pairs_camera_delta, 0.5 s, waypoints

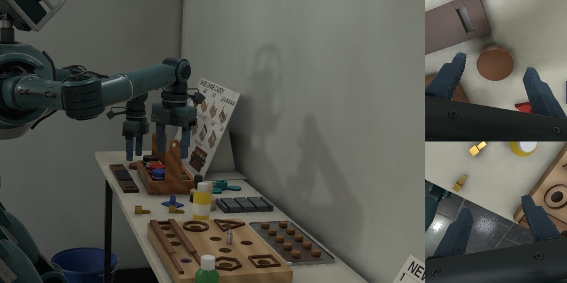R -102 25 1729, -5 97 22, 85 16 -50, 62. L -264 45 2279, -6 98 21, 26 -19 95, 72. Base. Camera 574, 5 -98 -21

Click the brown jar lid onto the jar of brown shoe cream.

R: position x=+0 y=+0 z=+0 rotation rx=+0.0 ry=+0.0 rz=-0.1 | L: position x=+9 y=+22 z=+2 | base forward=+0 left=+0 turn_left=+0.0
